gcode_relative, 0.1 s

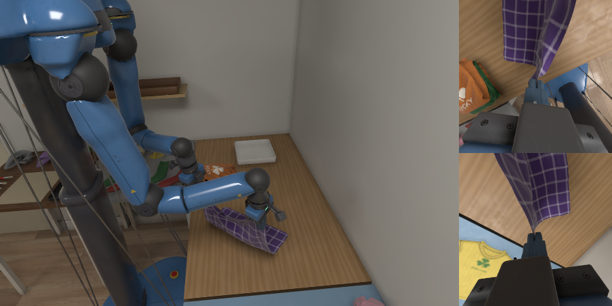R 493 -204 197, 10 14 -98, 72 67 17, 2. L 294 9 196, 19 1 -98, -71 -69 -14, 2. Camera 319 -837 895, 10 84 -53, 99 -15 -5

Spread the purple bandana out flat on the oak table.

T1 G91 G1 X-2.6 Y-3.9 Z-0.1 A0.0 B0.0 C0.0 S1.0
T2 G91 G1 X0.0 Y-2.3 Z-3.1 A-0.2 B0.4 C0.0 S0.0
